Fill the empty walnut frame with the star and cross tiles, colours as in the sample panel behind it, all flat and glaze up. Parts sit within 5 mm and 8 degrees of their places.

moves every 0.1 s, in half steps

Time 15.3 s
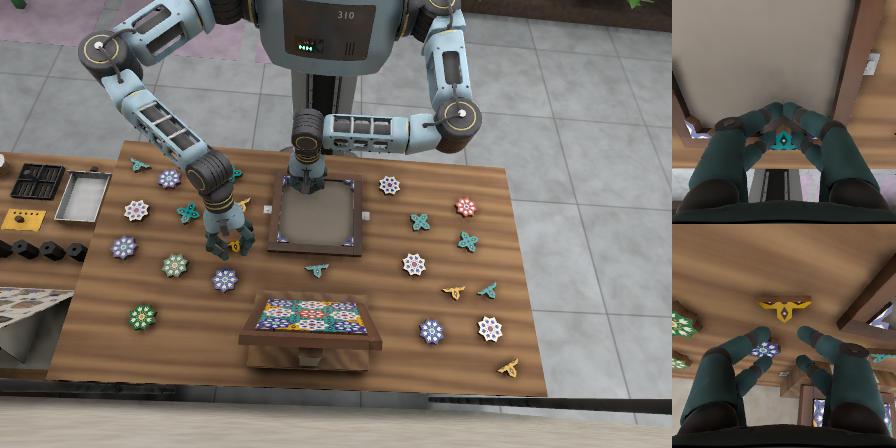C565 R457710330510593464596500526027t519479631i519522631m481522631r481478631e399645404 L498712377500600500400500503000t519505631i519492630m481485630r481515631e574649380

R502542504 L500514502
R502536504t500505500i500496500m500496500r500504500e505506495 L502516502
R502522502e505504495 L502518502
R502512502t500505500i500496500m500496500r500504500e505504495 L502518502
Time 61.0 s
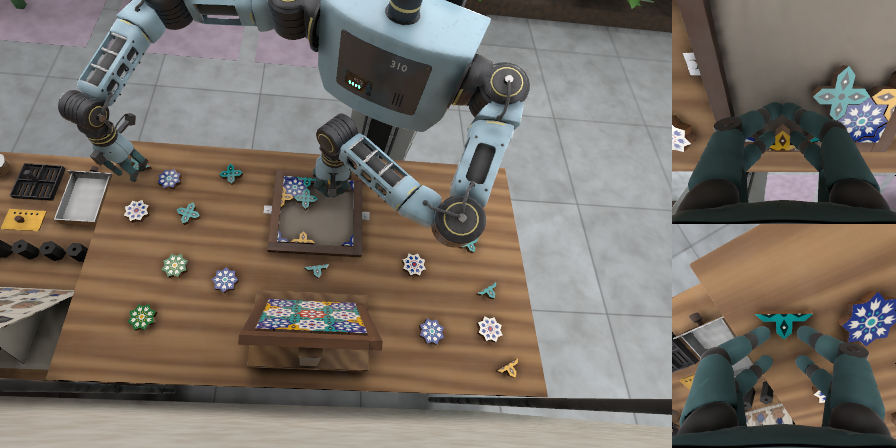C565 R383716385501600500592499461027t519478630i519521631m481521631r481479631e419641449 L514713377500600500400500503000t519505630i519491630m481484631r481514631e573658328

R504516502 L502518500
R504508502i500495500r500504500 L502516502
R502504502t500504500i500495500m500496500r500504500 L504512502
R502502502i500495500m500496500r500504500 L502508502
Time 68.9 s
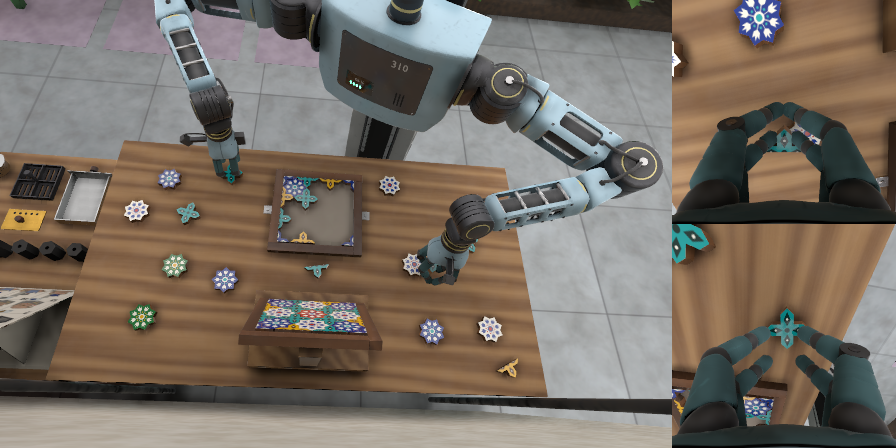C565 R447708387500600500486500599027t519478631i519522631m481521631r481479631e420638457 L572707319494598480405501531000t519506631i519493631m481486631r481515631e649639350

R489510509502498500500 L359498585500586502500e419526413
R496510504 L366498592500586502500
L373498603502586502500
R500504502 L378500611502586502500
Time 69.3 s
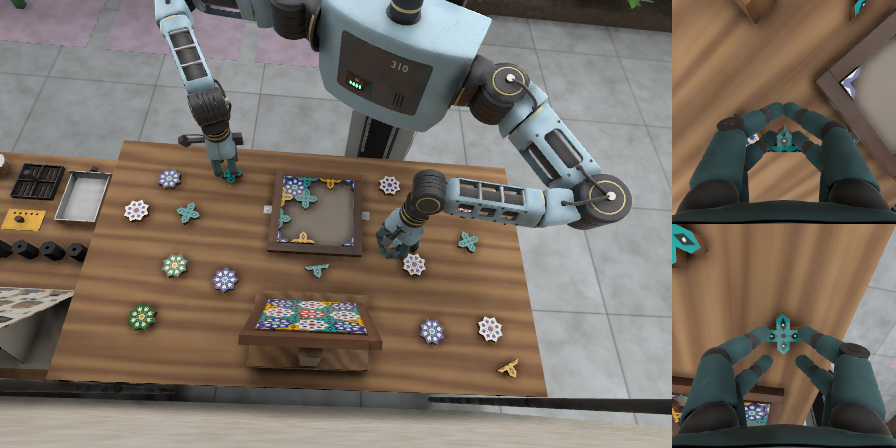C565 R446710388500600501485500599027t519478631i519522631m481521631r481479631e421639458 L548707335485598486433501574000t519506631i519493631m481486631r481515631e634644335

L385498620502586502500
L392500623500584502500e363524445
L405500622500578502500
L420502612500570502500
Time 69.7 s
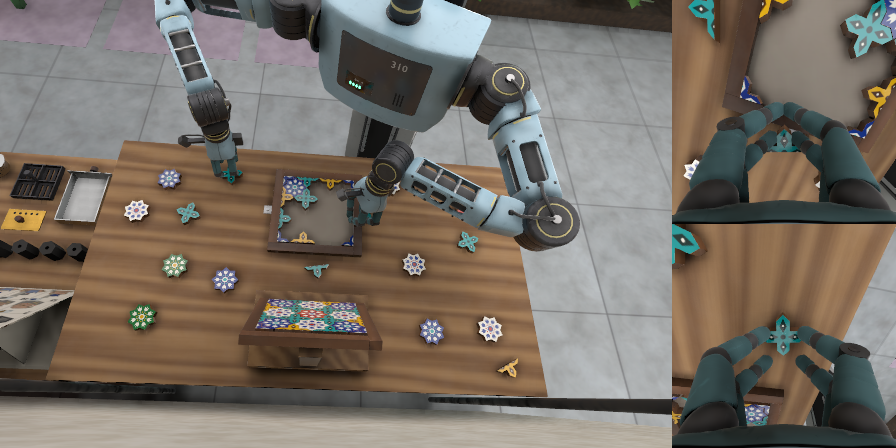C565 R446710388500600501485499599027t519478631i519522631m481521631r481479631e421639458 L529707356480598494476501597000t519506631i519493631m481486631r481515631e610649325

L439504596502556502500t500498499
L456506576502542502500
L474508549502526502500
L485510528502516502500
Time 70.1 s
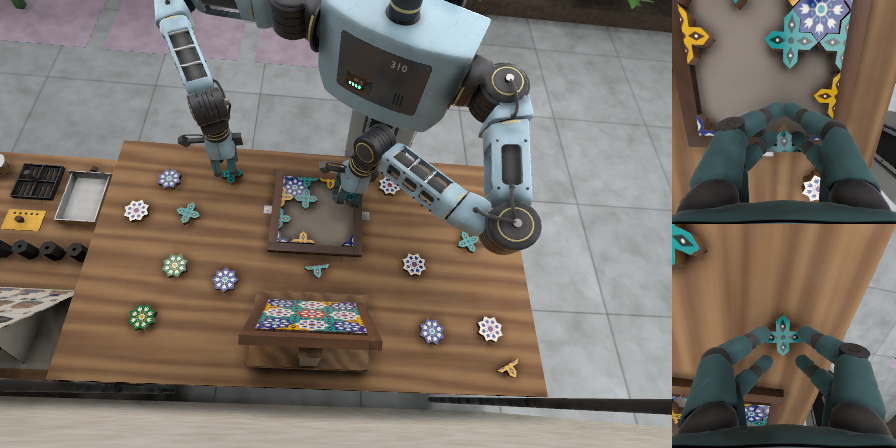C565 R446710388500600500485500599027t519478631i519522631m481521631r481479631e421639458 L521708369479598500500500600000t519506631i519493631m481486631r481515631e594652323

L495512513
L500510504
L502508502
L502504502500500500500
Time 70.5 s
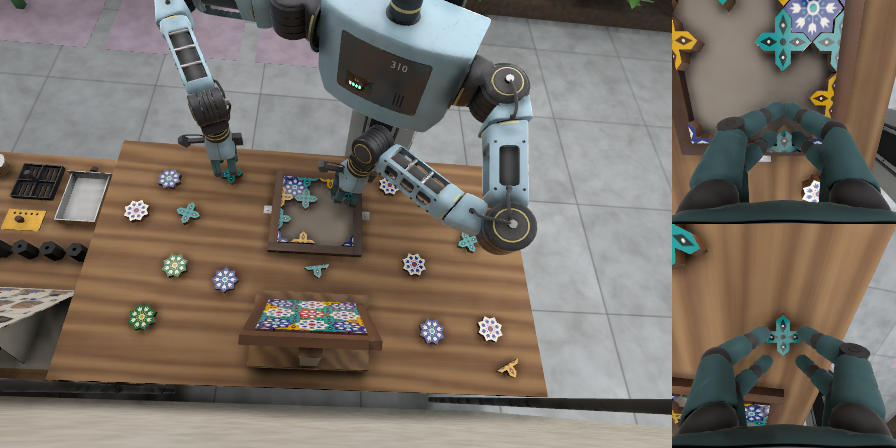C565 R446710388500600500485500599027t519478631i519522631m481521631r481479631e421639458 L521710370479598501502500600000t519506631i519493631m481486631r481515631e593653324

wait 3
Li500503498
L502500500
R506498499 L504500500
hold
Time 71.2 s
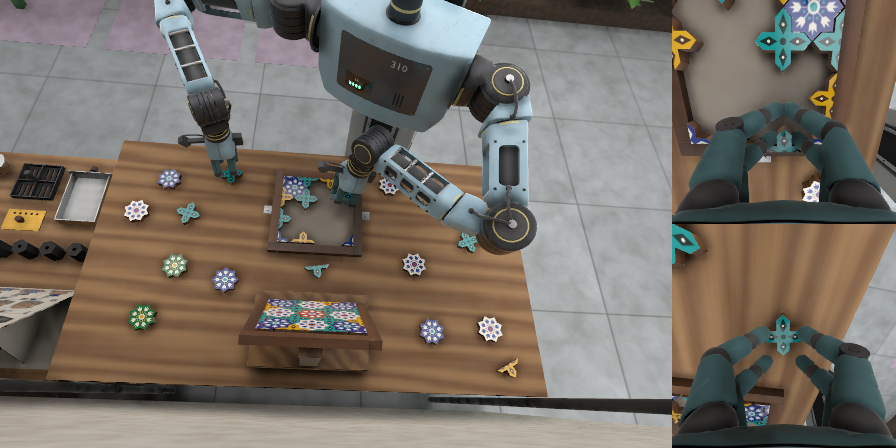C565 R446710388500600500485500599027t519478631i519522631m481521631r481479631e421639458 L521710370479598501502500600000t519506631i519493630m481486631r481515631e593653324

Lt500499499
hold
hold
R504516502 L504504500t500498499
R504532502 L506508499500502500500
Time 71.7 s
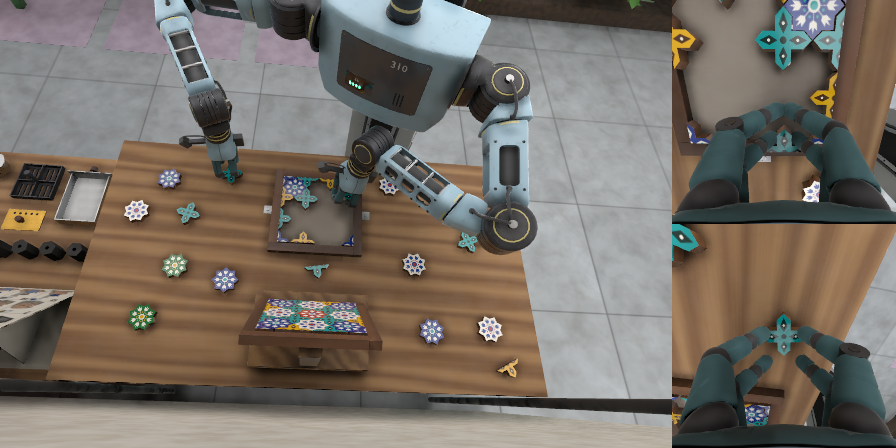C565 R447712388500600500485500599027t519478631i519522631m481521631r481479631e421639457 L521711370479598501503500600000t519506630i519493630m481486631r481515631e593653324

R504540502 L506514499
R504536502t500504500i500496500m500496500r500505500 L504518500
R502524500 L502518500
R502514500t500504500m500496500r500505500 L502518502
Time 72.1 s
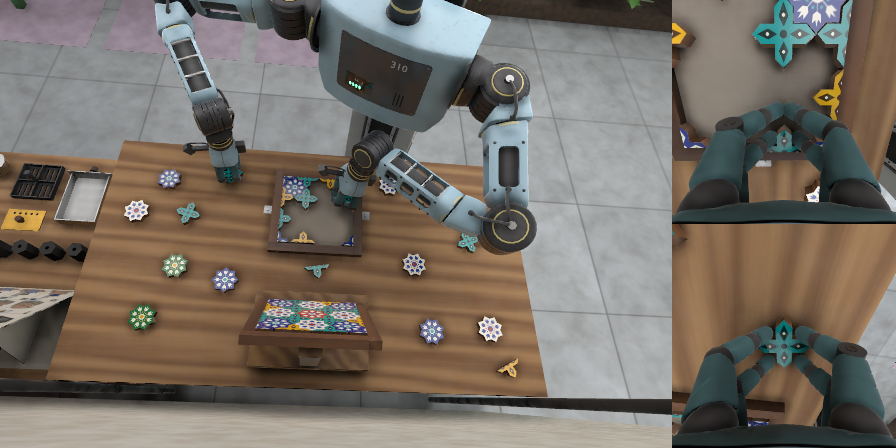C565 R447718388501600501485499599021t519482631i519519631m481518631r481482631e420640456 L521714369479598501503500600000t519506630i519493630m481486631r481515631e594654324

Rt500504500i500496500m500496500r500505500 L502514502
R502502502t500504500m500496500r500505500 L504510502
R502502502t500504500i500496500m500496500r500505500 L502506500
Rt500502500i500496500m500501500r500500499
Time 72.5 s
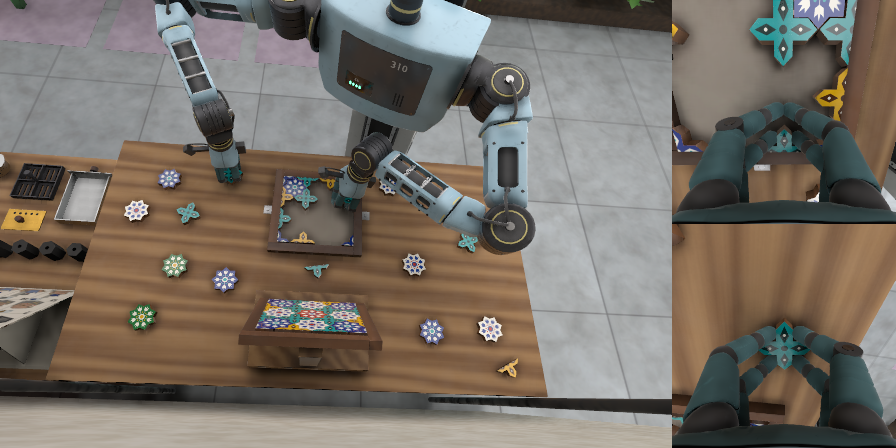C565 R447718388500600500485500599015t519485631i519516631m481516631r481485632e420641455 L521716369479598501503500600000t519506630i519493630m481486631r481515631e594655324

Rt500503499i500496499m500495498r500506498 L502500500t500502500i500499500m500503499r500497499
Rt500507497i500490496m500488495r500512495 L502498502t500510501i500491501m500498500r500501500
Rt500510496i500485494m500483493r500518493 L502496502t500515501i500486501m500494500r500505500
Ri500485494r500517493 L502492502m500494500r500505500
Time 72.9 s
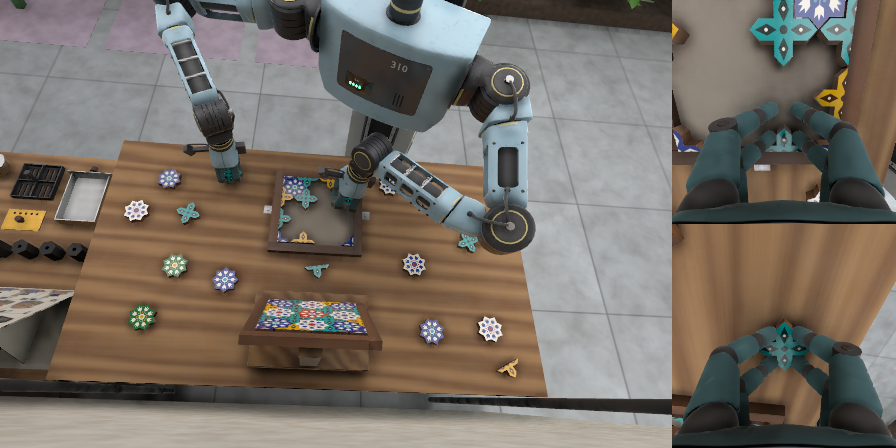C565 R447718388500600500485500599012t519486630i519515631m481515630r481486631e420641455 L521715369479598501503500600017t519517631i519484631m481482631r481518631e594655324

Rr500516493 L502482502
L504470500t500505500i500494500m500495500r500505500
L513458490500494498500t500514500i500485500m500485500r500514500
R502496502 L526454479499488494500i500487500
